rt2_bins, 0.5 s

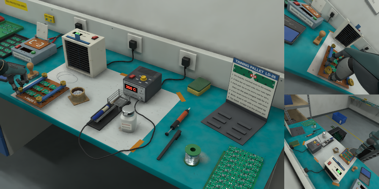R 400 301 49, 0 0 -100, 77 63 0, 8, tips -1 30 125, 31 61 126, 6 44 71. Base. Camera 832 -947 917, 6 80 -60, 100 -7 0

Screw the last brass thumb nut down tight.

0 128 128 128 128 128 128 255 137 132 128 123 122 126 128 128 128 128 128 128
